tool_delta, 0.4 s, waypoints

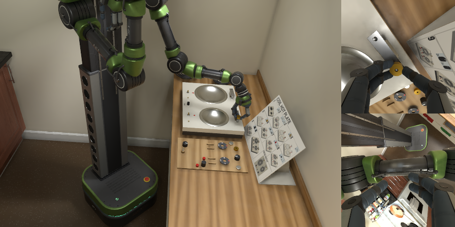R -213 452 1122, -33 88 34, 60 47 -65, 40, tips 0 -29 145, 12 28 146, -12 28 146. L 470 1076 1375, -1 100 0, 75 0 -67, 14, tips 0 15 144, 12 -17 146, -12 -16 146. Base. Camera 2049, 4 62 79, 100 -6 0

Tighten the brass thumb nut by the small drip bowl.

R500499500500500500501t500500500i500500500m500500500 L499498499500501568486t500468481i500527487m500526487 B500500500
